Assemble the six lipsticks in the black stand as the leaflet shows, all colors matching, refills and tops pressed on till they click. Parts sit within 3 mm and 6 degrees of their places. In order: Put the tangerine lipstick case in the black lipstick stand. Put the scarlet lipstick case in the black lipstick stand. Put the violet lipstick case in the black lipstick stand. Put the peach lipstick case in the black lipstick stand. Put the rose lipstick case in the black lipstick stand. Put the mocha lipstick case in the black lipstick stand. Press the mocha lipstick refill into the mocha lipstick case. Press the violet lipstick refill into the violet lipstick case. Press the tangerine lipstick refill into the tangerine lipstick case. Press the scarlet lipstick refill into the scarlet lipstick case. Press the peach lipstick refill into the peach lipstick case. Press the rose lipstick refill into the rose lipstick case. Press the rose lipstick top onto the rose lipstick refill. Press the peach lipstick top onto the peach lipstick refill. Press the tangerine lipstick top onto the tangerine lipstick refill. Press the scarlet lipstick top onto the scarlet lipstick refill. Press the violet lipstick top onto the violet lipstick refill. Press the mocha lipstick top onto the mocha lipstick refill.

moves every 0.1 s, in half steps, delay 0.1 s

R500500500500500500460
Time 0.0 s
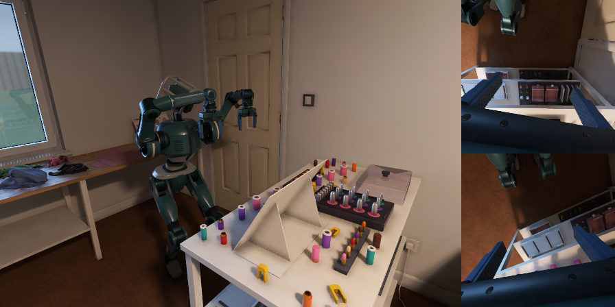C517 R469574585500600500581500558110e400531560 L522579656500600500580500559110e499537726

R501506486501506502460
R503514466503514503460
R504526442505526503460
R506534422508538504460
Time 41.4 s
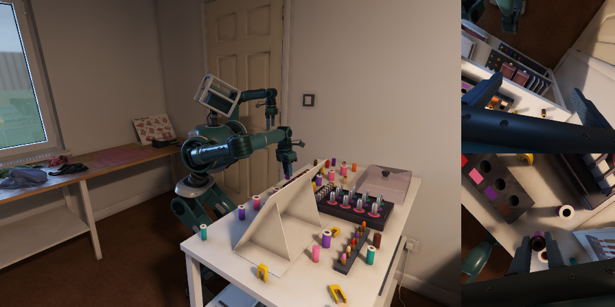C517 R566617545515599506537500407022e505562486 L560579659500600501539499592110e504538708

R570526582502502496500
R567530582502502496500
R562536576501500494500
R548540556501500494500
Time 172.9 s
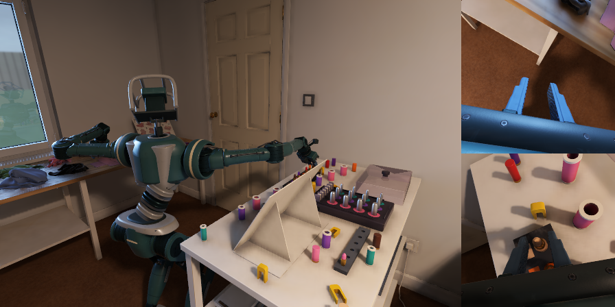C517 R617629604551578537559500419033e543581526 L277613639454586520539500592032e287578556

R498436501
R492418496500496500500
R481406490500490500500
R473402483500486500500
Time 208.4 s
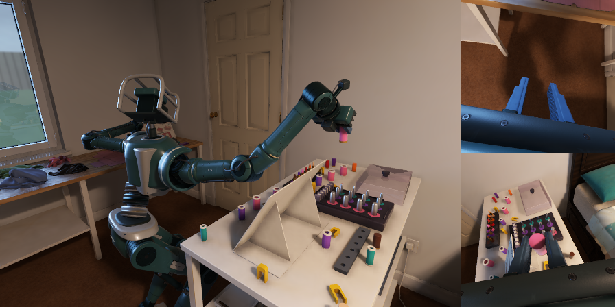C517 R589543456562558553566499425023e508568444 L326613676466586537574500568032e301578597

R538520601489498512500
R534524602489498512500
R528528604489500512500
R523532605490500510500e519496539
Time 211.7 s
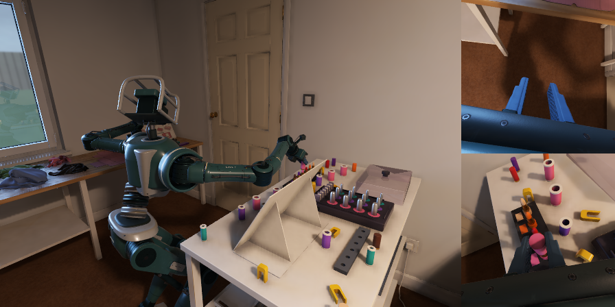C517 R595615579560567544559500419023e525592492 L326613676466586537574500568032e301579597

R500534500
R500528500
R500520500
R500512500
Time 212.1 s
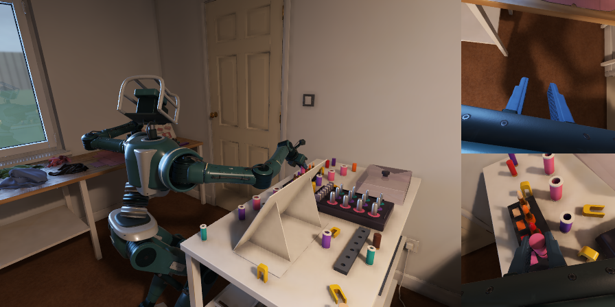C517 R595621579560567544559500419023e525595491 L326613676466586537574500568032e301578597

hold
hold
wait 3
R497500500
R497504500
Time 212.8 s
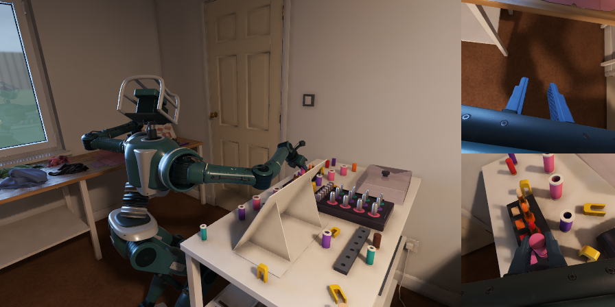C517 R595622579560567544559500419023e525595491 L326613676466586537574500568032e301578597

R500510500
R500512500
R500510500
R500510500
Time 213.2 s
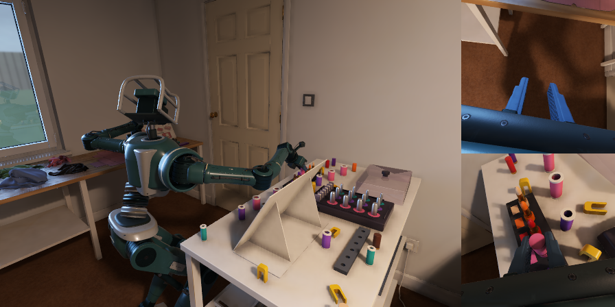C517 R595624579560567544559500419023e525596491 L326613676466586537574500568032e301578597

R502510499
R500512500
R500512500
R500516500
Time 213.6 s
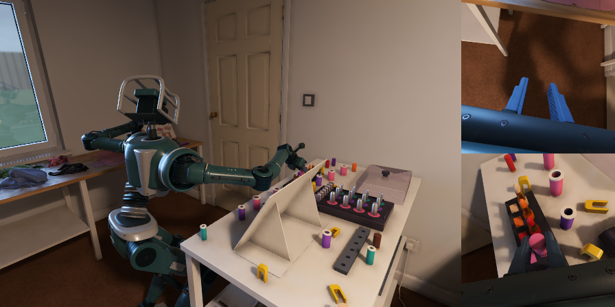C517 R595625579560567544559500419023e525597491 L326613676466586537574500568032e301578597

R500520500
R500524500
R500526500
hold
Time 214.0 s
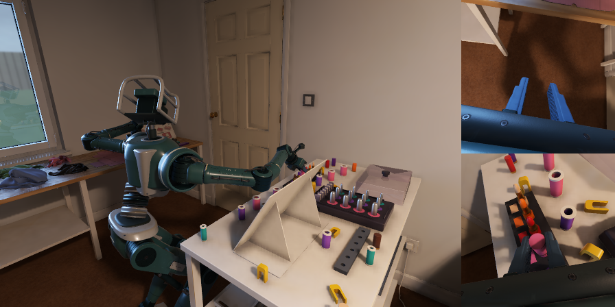C517 R595625579561566544559500419023e525597490 L326614676466586537574500568032e301578597

R503504500500500500500
R501504502500500503500
hold
hold
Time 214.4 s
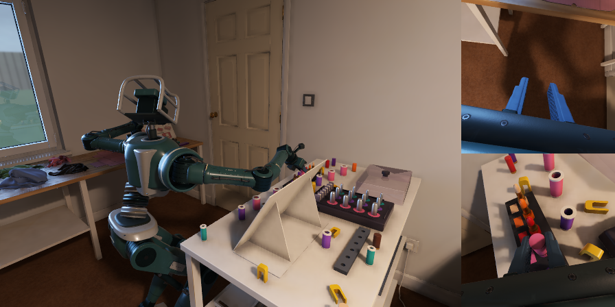C517 R595625579561566544559500419023e525597490 L326614676466586537574500568032e301579597

hold
hold
R500504500498500501510
hold
hold
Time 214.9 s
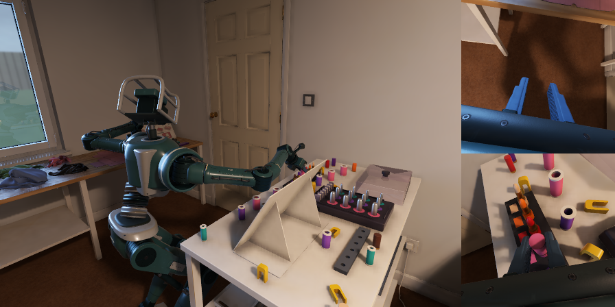C517 R595626579560567544559500419027e525597491 L326613676466586537574500568032e301578597

hold
hold
R500484500
R500460500
R501430494
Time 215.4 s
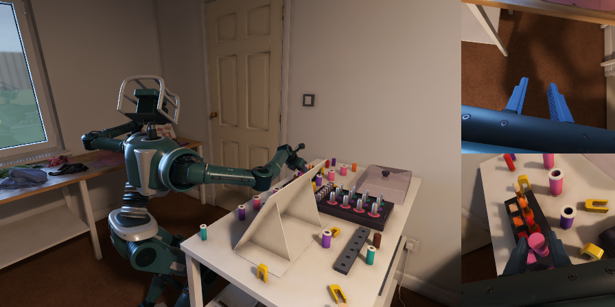C517 R595625579560567544559500419033e525597491 L326613676466586537574500568032e301578597

R500410487500502500500
R502400470497506500500
R503402453497512500500
R505410437497514500500
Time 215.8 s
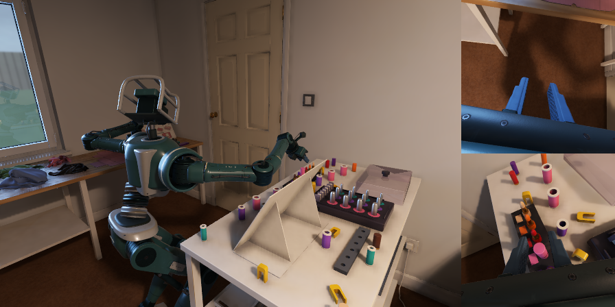C517 R595608576561567542557499418033e525590490 L326613676466586537574500568032e301578597

R506420425497516500500
R507426414496516501500
R506432410496514501500
R507436407496514501500
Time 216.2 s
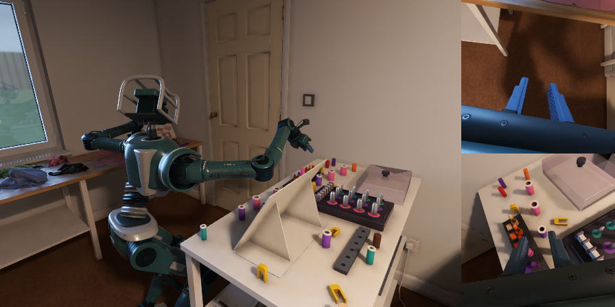C517 R596590560565568534548498412033e525582483 L326613676466586537574500568032e301578597

R508440408498514501500
R509440407498512504500
R509440407498510504500
R509438407499508506500
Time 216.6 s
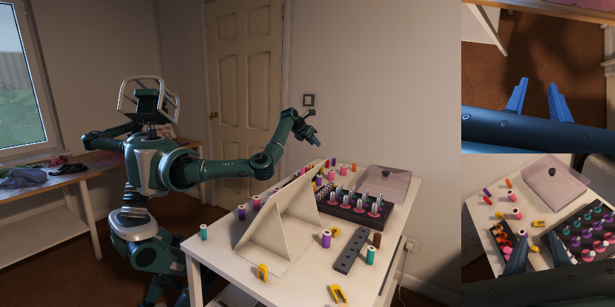C517 R597579543567569527540497408033e523578475 L326614676466586537574500568032e301578597

R509438410
R511438409501502504500
R510438412502502506500
R509438410502500506500
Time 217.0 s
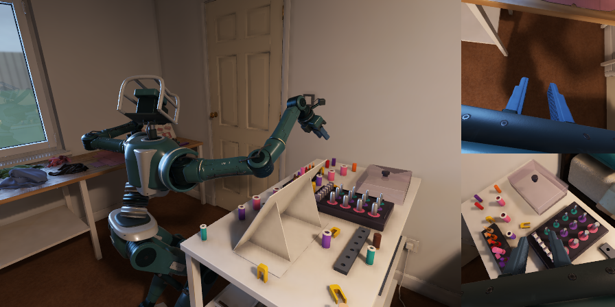C517 R599564521566571524536498407033e521572469 L326613676466586537574500568032e301578597

R508438411502498506500
R506440410502498506500
R504442409504498505500
R498446406505496503500
